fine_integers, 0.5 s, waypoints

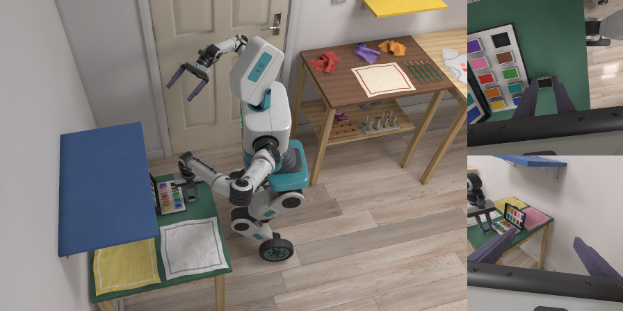R 434 -134 1081, 63 68 -38, 73 -68 0, 128. L 385 289 823, 0 0 -100, -99 -14 0, 31. Base. Camera 263 1407 2419, -4 -65 -76, -100 5 1
43398,-13418,108110,-21020,-9132,-14142,12800,38525,28886,82259,23676,-20647,-42,3127,0,0,0

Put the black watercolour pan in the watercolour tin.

43413,-13415,108127,-21019,-9131,-14142,12800,41202,26176,84667,23741,-20579,-40,2832,0,0,0
